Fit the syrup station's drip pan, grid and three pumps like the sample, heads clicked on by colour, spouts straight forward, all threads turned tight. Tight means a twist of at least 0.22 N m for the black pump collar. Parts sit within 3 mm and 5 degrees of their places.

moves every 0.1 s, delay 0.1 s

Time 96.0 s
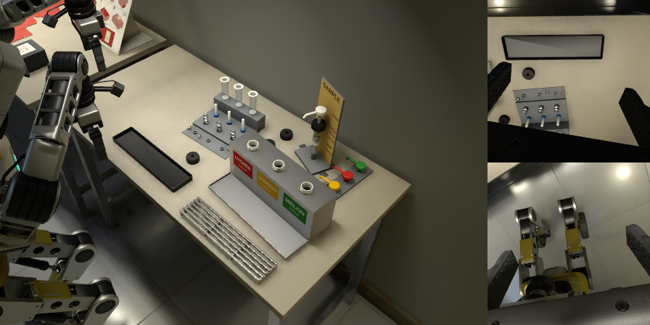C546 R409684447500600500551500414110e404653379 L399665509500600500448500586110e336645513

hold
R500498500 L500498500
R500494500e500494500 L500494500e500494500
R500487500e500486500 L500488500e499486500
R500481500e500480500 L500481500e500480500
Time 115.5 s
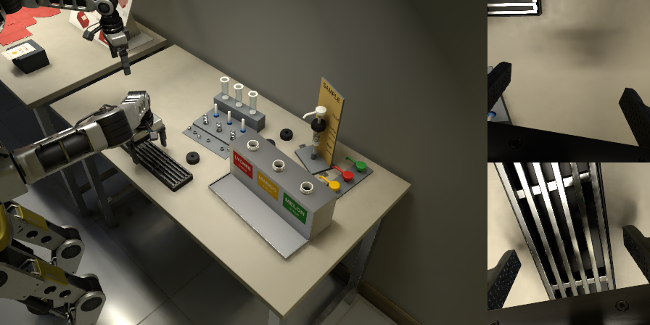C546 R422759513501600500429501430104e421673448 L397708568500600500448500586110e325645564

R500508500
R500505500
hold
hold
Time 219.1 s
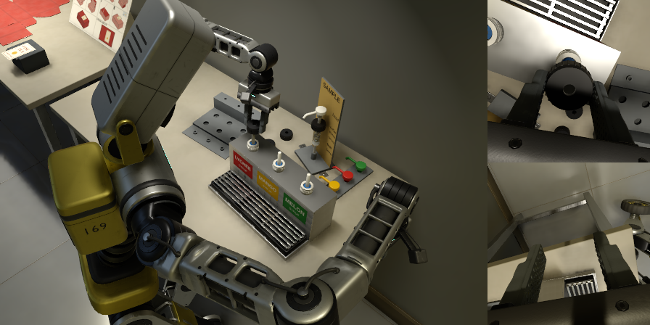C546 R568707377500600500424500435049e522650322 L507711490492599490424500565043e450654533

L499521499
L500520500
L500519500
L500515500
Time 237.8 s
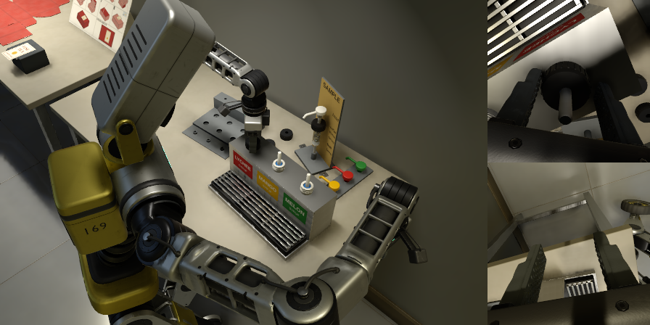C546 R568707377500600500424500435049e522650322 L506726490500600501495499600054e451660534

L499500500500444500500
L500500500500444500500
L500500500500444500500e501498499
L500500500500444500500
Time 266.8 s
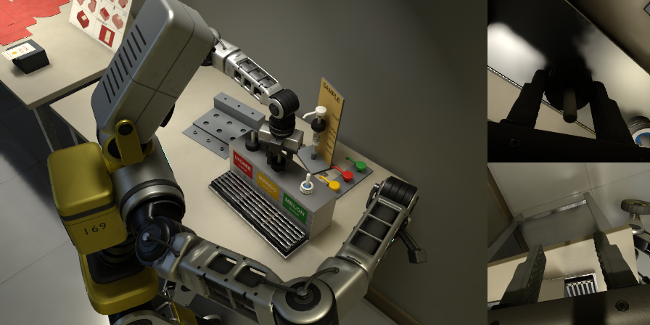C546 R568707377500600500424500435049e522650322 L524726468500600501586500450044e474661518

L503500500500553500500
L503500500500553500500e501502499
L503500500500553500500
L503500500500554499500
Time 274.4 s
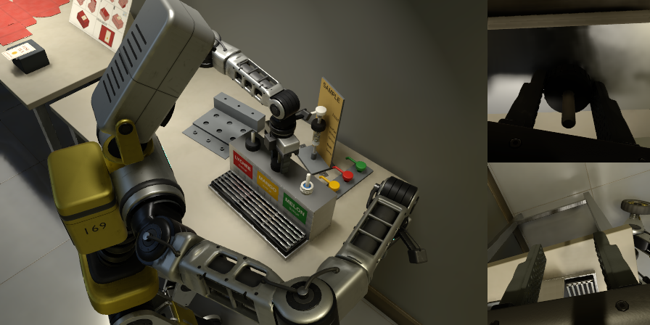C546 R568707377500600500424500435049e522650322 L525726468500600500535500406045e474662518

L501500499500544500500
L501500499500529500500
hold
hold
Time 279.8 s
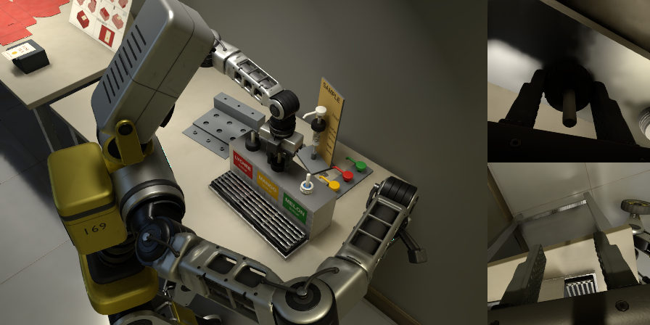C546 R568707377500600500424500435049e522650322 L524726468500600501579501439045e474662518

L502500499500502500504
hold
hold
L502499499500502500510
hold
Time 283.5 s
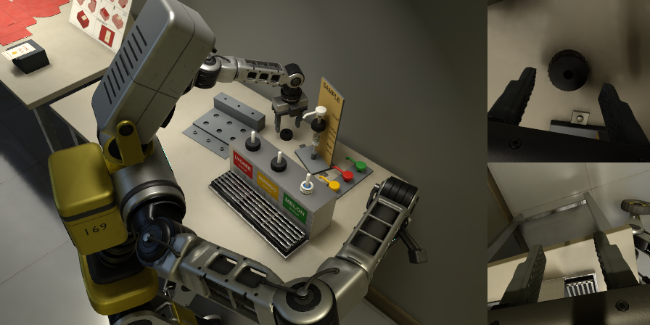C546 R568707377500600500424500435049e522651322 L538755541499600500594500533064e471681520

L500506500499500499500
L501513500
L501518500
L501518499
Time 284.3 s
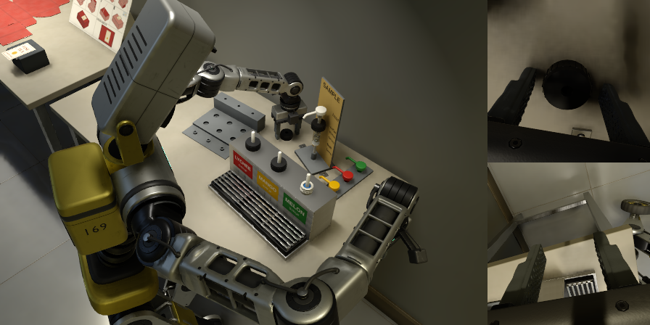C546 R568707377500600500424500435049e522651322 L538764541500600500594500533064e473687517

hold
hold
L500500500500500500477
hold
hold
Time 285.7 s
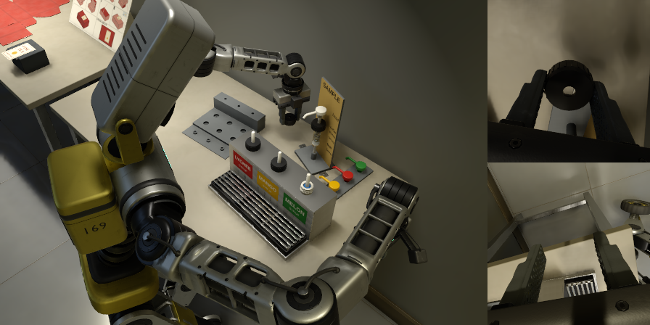C546 R568708377500600500424500435049e522650322 L538741536501600500592499538044e468672524

L501446482499494501500e498471498
L501447480499494501500e500473496
L502450475500493500500e501476495
L502456469500490500500e502477493
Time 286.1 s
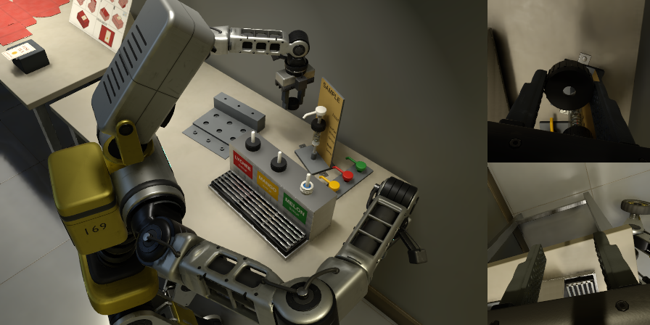C546 R568708377500600500424500435049e522650322 L538718528500600500588500547044e466661525

L502467460500487500500
L502481450500484500500
L502493445500483500500
L503499443499482500500
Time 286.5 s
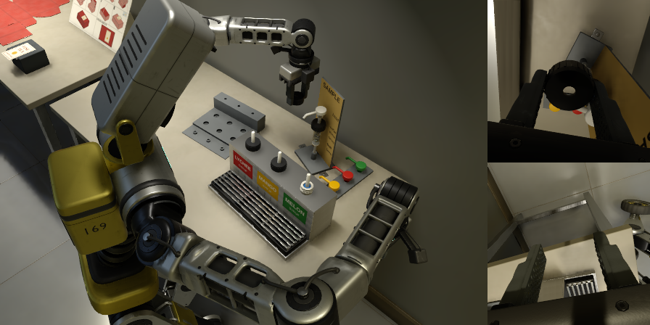C546 R568707377500600500424500435049e522650322 L539703511501600501578499562044e468653522

L503503443499481500500e516494483
L503506443499481500500e517493480
L502506444500482500500
L502506444499482500500
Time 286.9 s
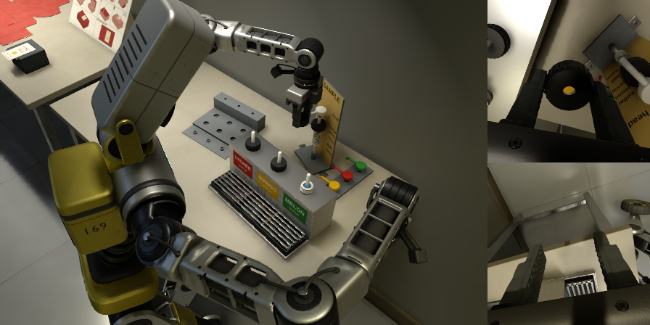C546 R568707377500600500424500435049e522650322 L540704487501600500559499581044e474650515

L503507444499482500500
L503508444500481500500e519498470
L502507448500483500500e517496469
L502505456500486500500
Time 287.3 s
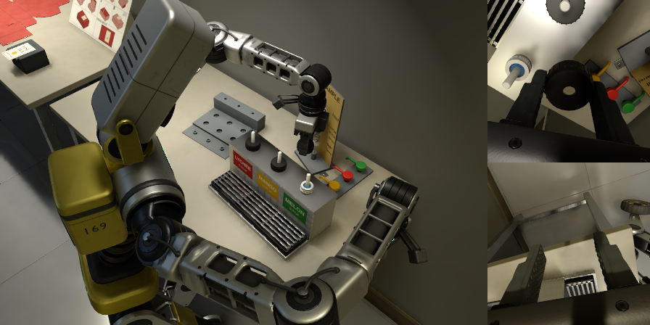C546 R568707377500600500424500435049e522650322 L542707463500600500536500593044e482650504

L502503468499489500500
L501502479499493500500
L500502489500496500500
L500501496
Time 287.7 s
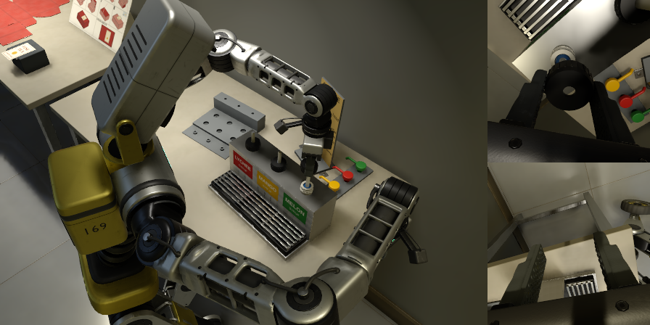C546 R568707377500600500424500435049e522650322 L542709448500600500520500598044e487650494

hold
hold
L501509501
L501519501
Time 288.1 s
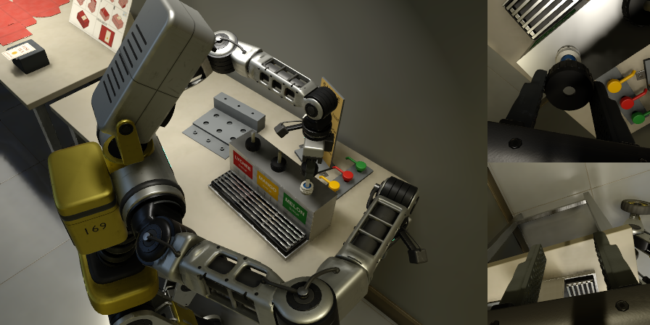C546 R568707377500600500424500435049e522650322 L542709447500600500518500598044e487650493

L501523501499500500500
L500522500
L500520500
L500518500
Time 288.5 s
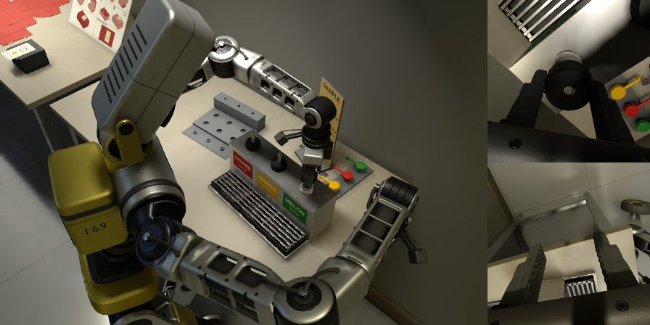C546 R568707377500600500424500435049e522650322 L543717447500600499518501598044e488654494

L500515500e501503499
L500511500e501500498
L500505500e500501500
L500502502500500499507
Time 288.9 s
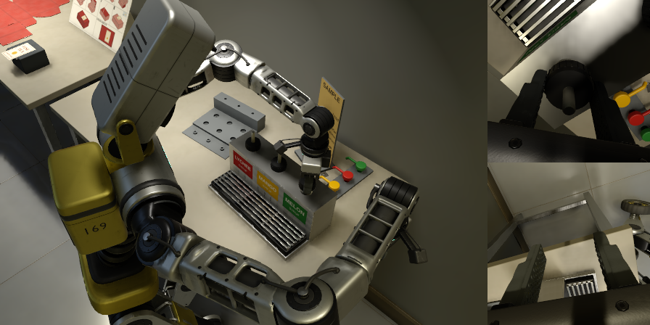C546 R568707377500600500424500435049e522650322 L542724447500600499519501598044e489656494

L500501501500500500505
hold
hold
hold
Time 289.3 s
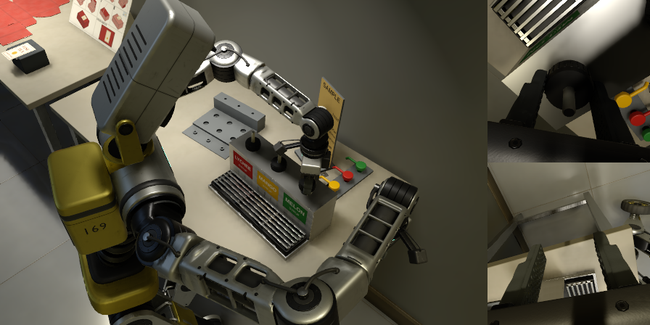C546 R568707377500600500424500435049e522650322 L542724447500600499519501598044e489657494

L500501502500521500500
L500501502500542500500
L500501502500551500500e500504502
L500501502500552500500
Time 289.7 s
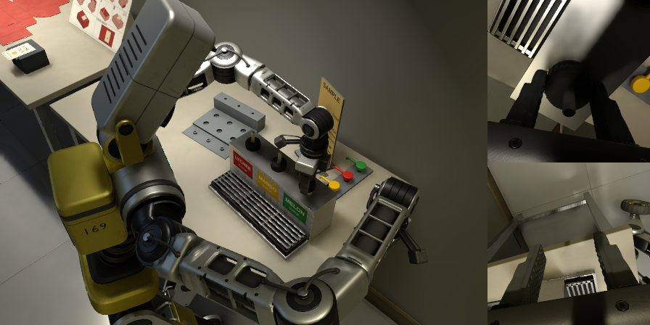C546 R568707377500600500424500435049e522650322 L542724447500600499554501584044e489658494

L500501502500552500500
L500501503500552500500
L501501503500552500500e500503501
L501501503501551500500
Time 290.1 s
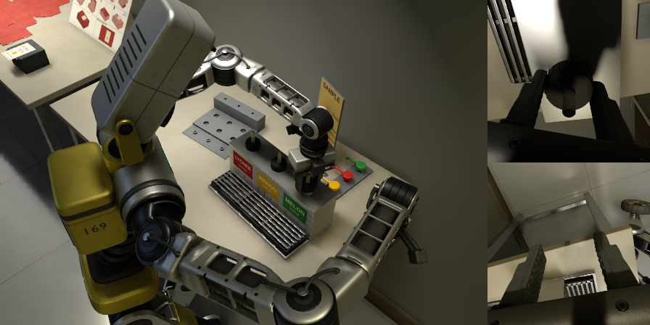C546 R568707377500600500424500435049e522650322 L542724447500600499597500524044e489661495

L501501503501551500500
L501501503500552500500
L502501503500552500500e500504501
L502501503501552500500
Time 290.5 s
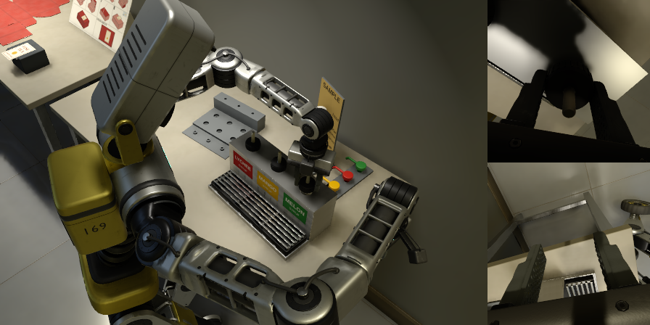C546 R568707377500600500424500435049e522650322 L542724447499600499588500452044e489662495

L502501503501552499500
L502500503500552499500e500501501
L503500503500552500500
L503500503500551499500
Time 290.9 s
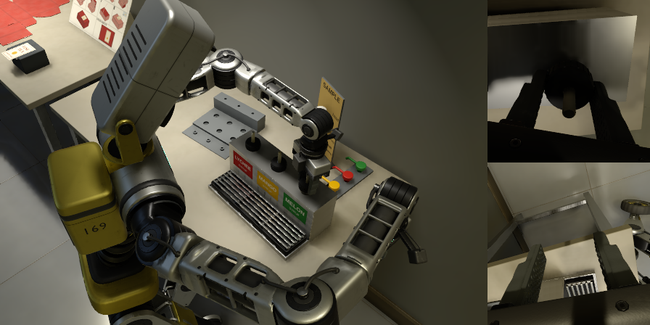C546 R568708377500600500424500435049e522650322 L542724447499600500531500405044e489663495

L503500502500551499500e500503501
L503500502500545499510
L503500502500509499500
L502500501500469500500e499496500
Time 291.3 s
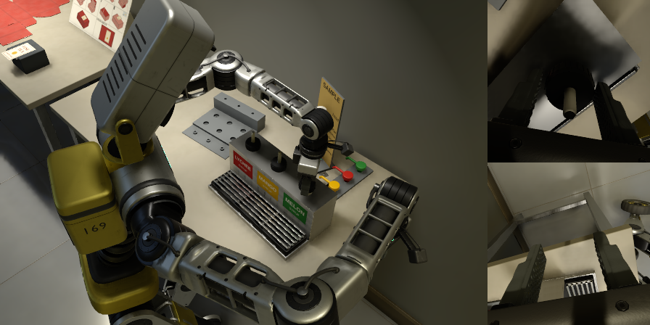C546 R568707377500600500424500435049e522650322 L542724448500600500467500405054e489665496

L500500500500448500500
L500499499500444500500
L500500500500444500500e500495499
L500500500500444500500
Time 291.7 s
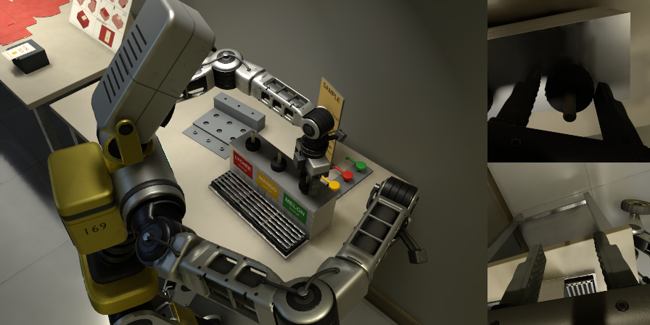C546 R568707377500600500424500435049e522650322 L542724448499600500539500408054e489664496

L500500500500444500500
L500500500500444500500
L500500500500444500500e500495499
L500500500500445500500
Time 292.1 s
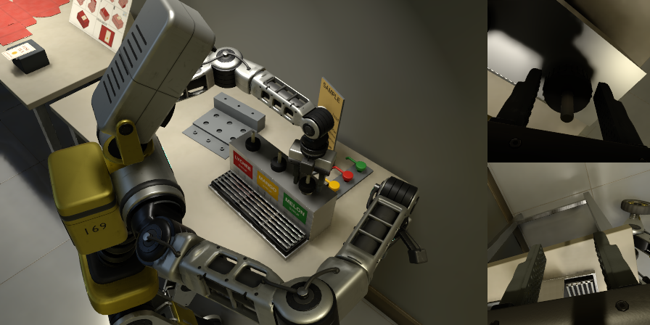C546 R568707377500600500424500435049e522650322 L542724448500600499594500465054e489663496

L500500500500445500500
L500500500500444500500e500493498
L500500500500444500500
L500499500500444500500
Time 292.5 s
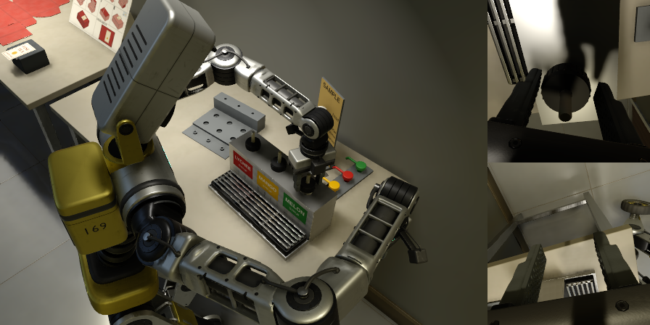C546 R568707377500600500424500435049e522650322 L543724448500600500590500544054e489660495

L500500500500444500500
L500500500500444500500e500492497
L500500500500444500500
L500500500500444500500
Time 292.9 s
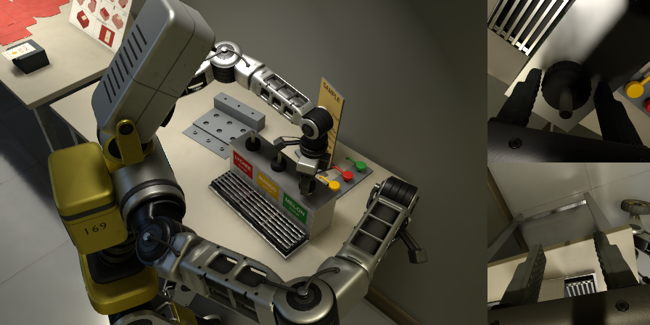C546 R568707377500600500424500435049e522650322 L542724448501600500529500596054e488658495

L500500500500444500500
L500500500500444500500e499492497
L500500500500444500500
L500500500500445500500
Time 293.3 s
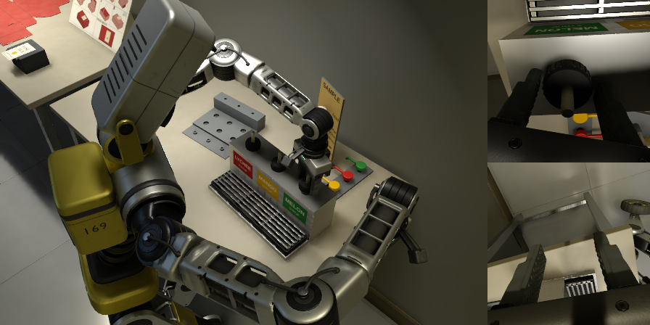C546 R568708377500600500424500435049e522650322 L542724448500600500450500586054e488655494

L500500500500445500500e499492497
L500500500500444500500
L500500500500444499500
L500500500500444500500e498491496
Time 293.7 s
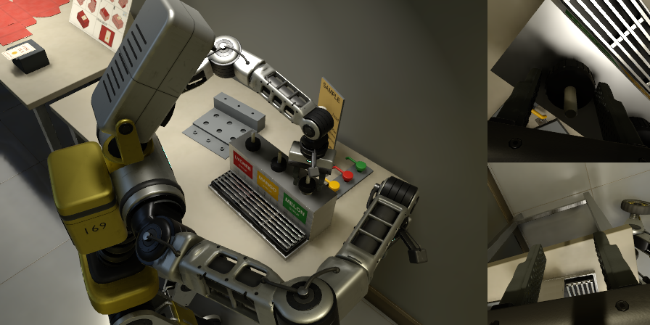C546 R568707377500600500424500435049e522650322 L542724448500600501403500523054e488652492

L500500500500444500500
L500500500500448500500
L500500500500467500500
L500500500500487500500
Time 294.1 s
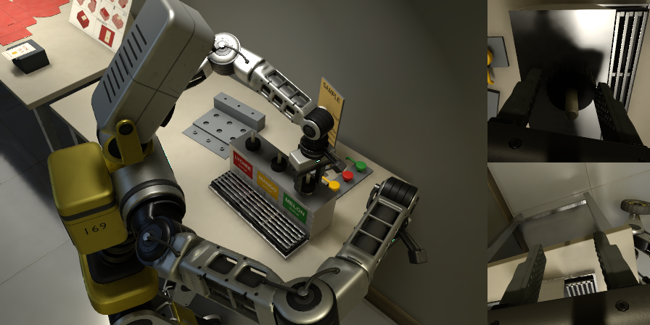C546 R568707377500600500424500435049e522650322 L542724448500600501414500449054e488649490

hold
hold
L500500500500523500485e499501502
L500500500500546500500
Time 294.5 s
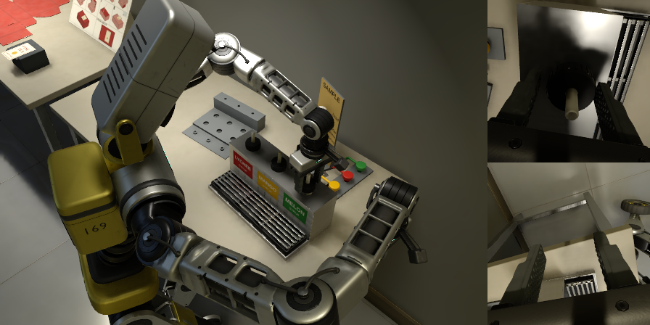C546 R568707377500600500424500435049e522650322 L542724448500600501415500448054e488649490

L502500502500556499500
L502500501500556500500e500507505
L501500501500556500494
L501500501500556499500
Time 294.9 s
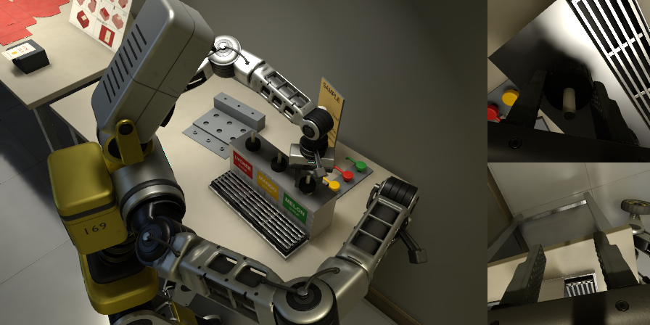C546 R568707377500600500424500435049e522650322 L542724447500600501403500525044e488652492

L501500501500556500500e499505504
L501500501500556500500
L501500501500556500500
L501500502500556500500e500507504
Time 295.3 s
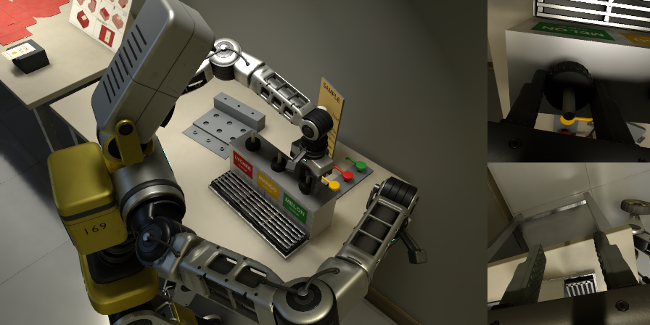C546 R568707377500600500424500435049e522650322 L542725447500600500452500588044e488655493

L501500502500556500500
L501500502500555500500e500506503
L501500502500555500500
L501500502500556500500e500504502
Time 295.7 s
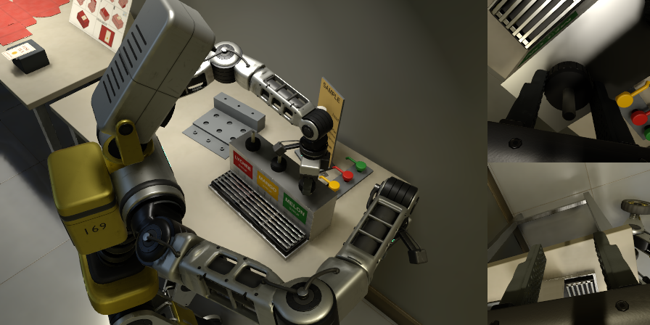C546 R568707377500600500424500435049e522650322 L542725447500600500531500595044e489658494

L501500502500556500500
L501500502500556500500
L501500502500556500500e500503501
L501500502500556501500
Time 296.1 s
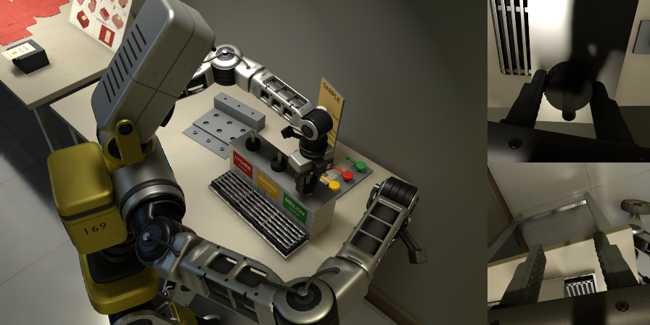C546 R568707377500600500424500435049e522650322 L542725447500600500591500542044e489660495

L501500503500555501500
L501500503500555500500
L501500503500556500500e500502501
L501500503501556500500
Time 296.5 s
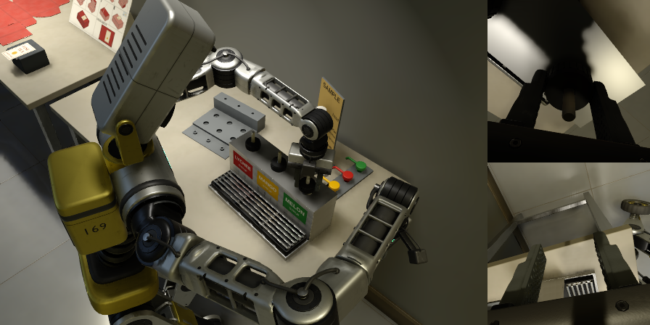C546 R568707377500600500424500435049e522650322 L542725447500600499593500463044e489663496

L502500503501556500500
L502500503501556500500e500503500
L502500502501555499500
L502500502501555499500
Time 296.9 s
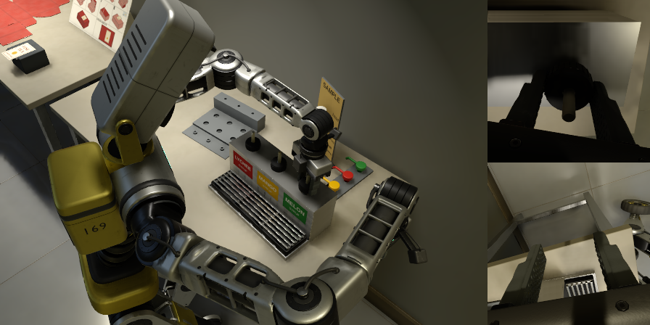C546 R568707377500600500424500435049e522650322 L542725447499600500536500407044e489664496

L502500502500556500500e500502500
L502500502500549500510
L502500502500511499500
L501500502500469499500e500495500
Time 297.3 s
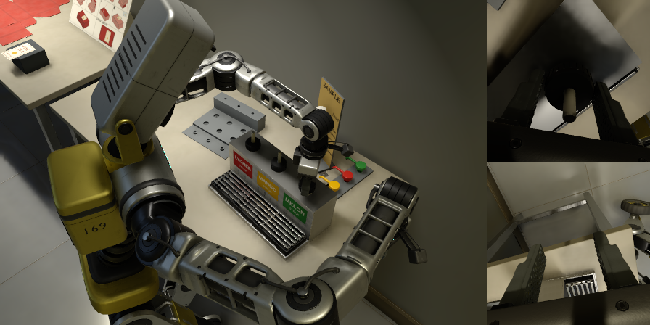C546 R568707377500600500424500435049e522650322 L542725448499600500468500405054e489665496

L500500500500448500500
L500499499500444500500
L500500499500444500500
L500501500500444500500e500495499
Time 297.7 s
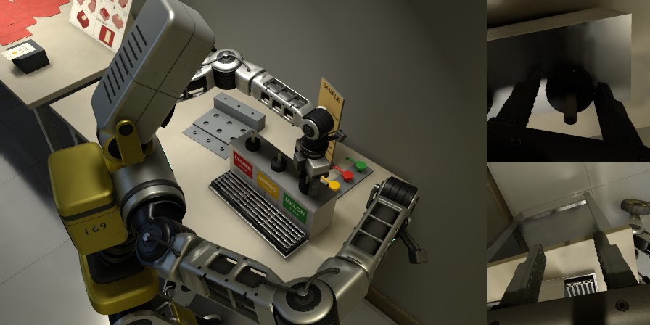C546 R568707377500600500424500435049e522650322 L542725448500600500539500408054e489664496

L500500500500444500500
L500499499500445500500
L499500499500445500500e500496499
L500500500500444500500
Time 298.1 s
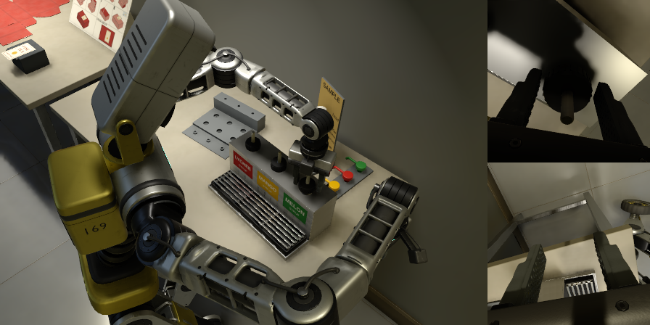C546 R568707377500600500424500435049e522650322 L542725448500600500594500465054e489663495

L500500500500444500500
L500500500500444500500e500496499
L500500500500444500500
L500500500500444500500e499493499
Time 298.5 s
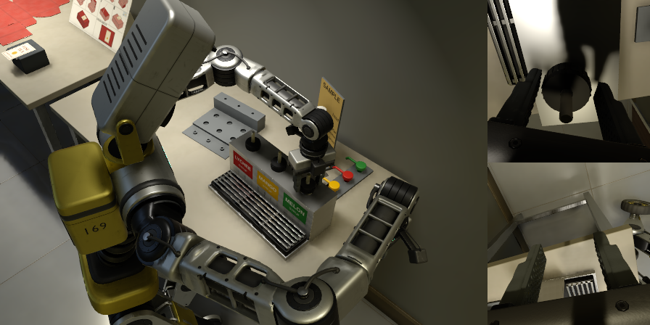C546 R568707377500600500424500435049e522650322 L542725448500600500590500544054e489661495

L500500500500444500500
L500500500500444500500
L500500500500444500500e499495499
L500500501500444500500
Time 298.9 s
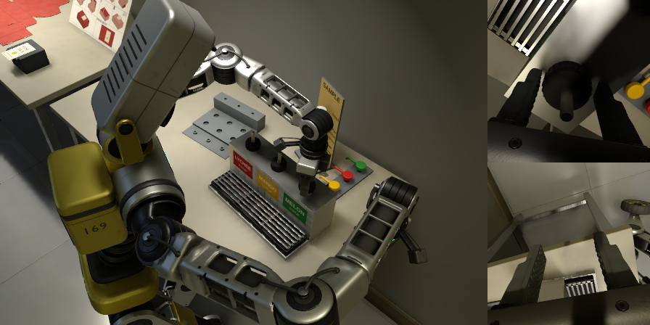C546 R568707377500600500424500435049e522650322 L542725448500600500529500596054e489659495

L500500500500444500500e499493498
L500500500500444500500
L500500500500445500500e499491497
L500500500500445499500
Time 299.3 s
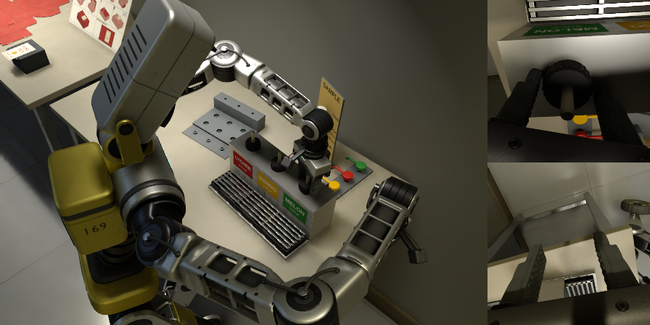C546 R568707377500600500424500435049e522650322 L542725448500600500450500586054e489656494

L500500500500444499500
L500500500500444500500e499492496
L500500500500444500500
L500500500500444500500
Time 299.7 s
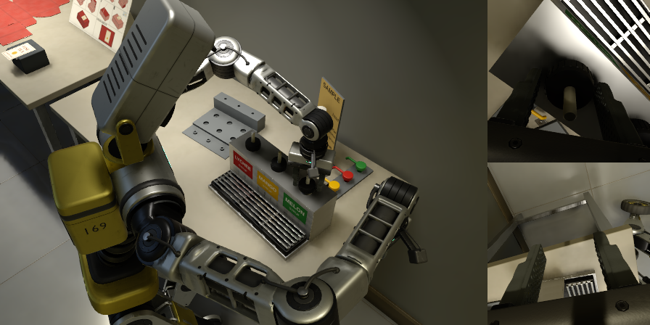C546 R568708377500600500424500435049e522650322 L542725448500600501403500523054e488653492

L500500500500444500500e499492496
L500500500500448500500
L500499500500467500500
hold
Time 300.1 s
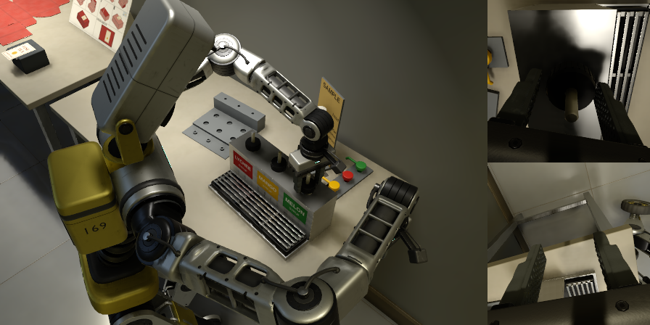C546 R568707377500600500424500435049e522650322 L542725448500600501414500449054e488650490

L500500500500498499500
hold
L500500500500500500500
hold
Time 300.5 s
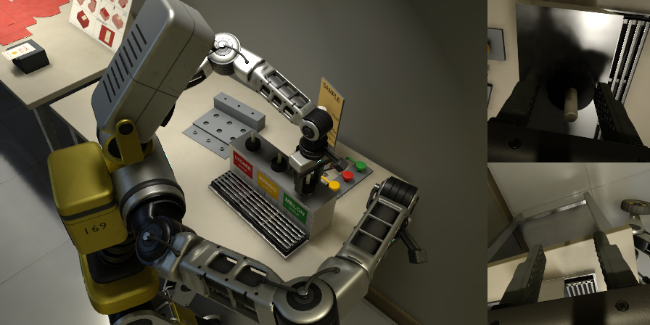C546 R568707377500600500424500435049e522650322 L542725448500600501416501445054e488649490

hold
L500500500500523500485
L500500500500546500500e500506504
L501501502500555500500
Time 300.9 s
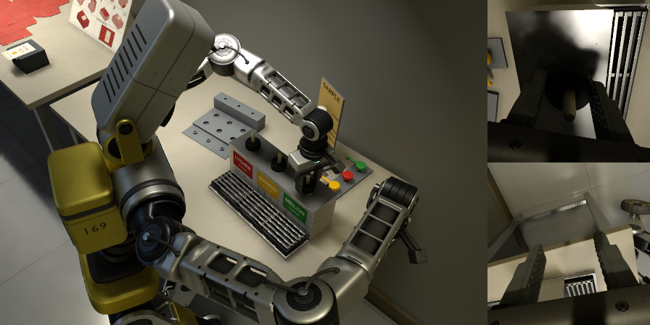C546 R568707377500600500424500435049e522650322 L542725447500600500406500465043e488650491

L502501502500556500500e500507504
L501501502500556500494
L501501502500556500500
L501501502500556500500e500506504
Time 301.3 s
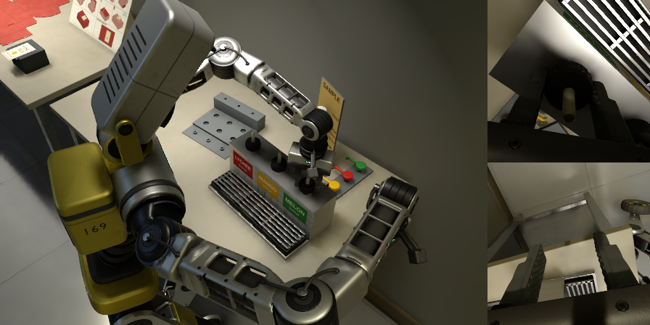C546 R568707377500600500424500435049e522650322 L542725447500600500410500544043e488653492

L501501502500556499500
L501501502500556499500
L501501502500556500500e500507503
L501501502500556500500
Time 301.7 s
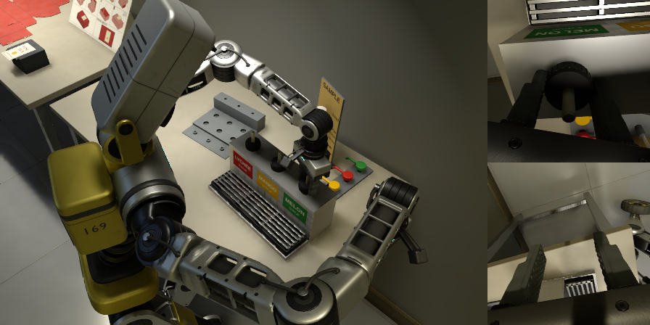C546 R568707377500600500424500435049e522650322 L542725447500600500470500595043e489657494

L501501502500556499500
L501501502500556499500e500505503
L501501502500556500500
L501501502500556500500
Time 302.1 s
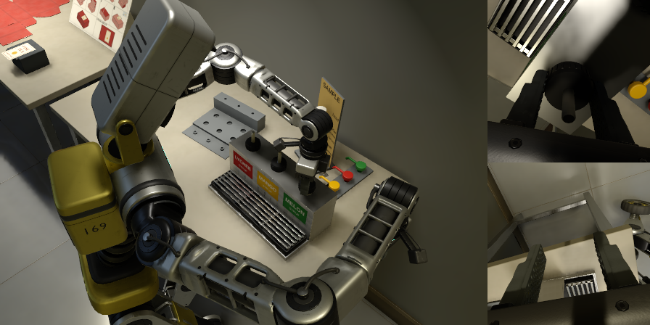C546 R568707377500600500424500435049e522650322 L542725447500600499549500587043e489659495

L501501502500556500500e500504501
L501501502500556500500
L501501502500556500500
L501501502500556500500e500503501
